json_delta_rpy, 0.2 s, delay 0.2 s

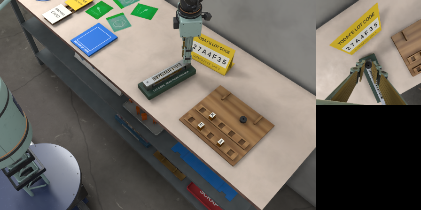R 807 -317 922, -1 1 -100, -62 -79 0, 27. Base. Camera 67 -990 1986, 37 44 -82, 74 -67 -3

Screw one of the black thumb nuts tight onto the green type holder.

{"arm": {"rotation": {"roll": 0.0, "pitch": -0.2, "yaw": -6.4}, "grip": 0.11}}
